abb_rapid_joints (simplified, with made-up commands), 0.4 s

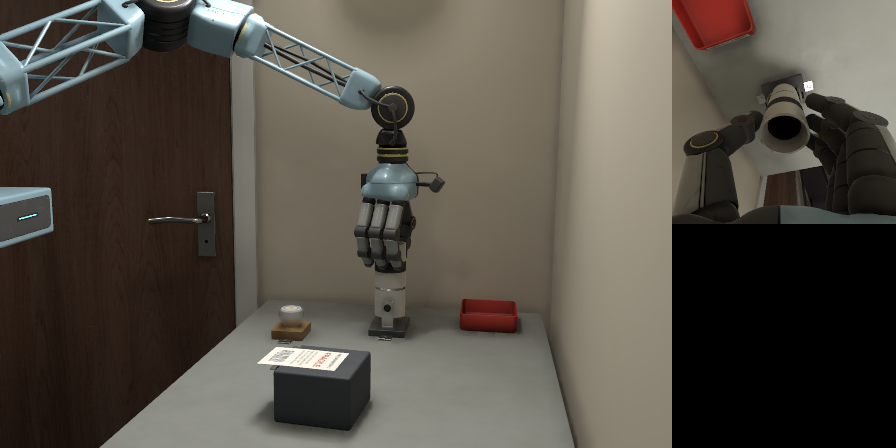R joints -56 62 -48 74 47 64 115, 764 416 993, 0 1 -100, -38 -93 -1, 56, tips 0 -40 176, 30 36 178, 0 39 179, -30 37 178. Torso joints 597. Camera 858 -1001 1272, -14 98 -15, 99 14 0
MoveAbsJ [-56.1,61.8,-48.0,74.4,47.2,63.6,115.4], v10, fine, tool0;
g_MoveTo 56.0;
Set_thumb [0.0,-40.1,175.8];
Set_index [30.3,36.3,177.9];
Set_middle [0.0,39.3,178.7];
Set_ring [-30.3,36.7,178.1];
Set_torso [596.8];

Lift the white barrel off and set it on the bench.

MoveAbsJ [-56.2,61.9,-48.2,74.4,47.4,63.7,117.3], v10, fine, tool0;
g_MoveTo 37.7;
Set_thumb [0.0,-1.9,161.7];
Set_index [30.3,16.6,172.9];
Set_middle [0.0,16.1,173.1];
Set_ring [-30.3,16.7,172.9];
